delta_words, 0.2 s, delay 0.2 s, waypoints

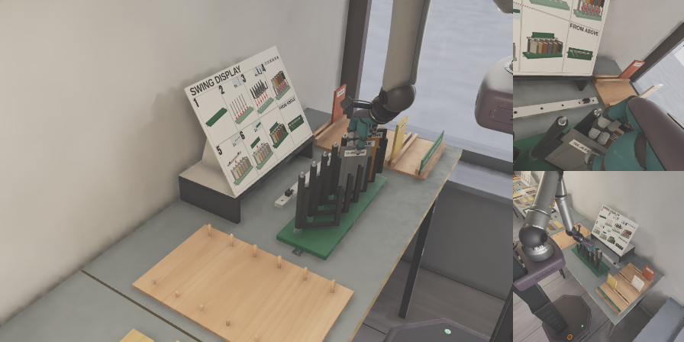R 271 604 1098, -7 100 5, -14 -6 99, 16, tips 15 31 124, 23 62 125, 6 63 125, -10 40 65, -22 39 59. Base. Camera 773, 1 53 85, 100 -1 0

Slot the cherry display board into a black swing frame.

R right 1 up 28 away 9 open 1t500499500i500500500m500501500r500500501l500500500 B500500500
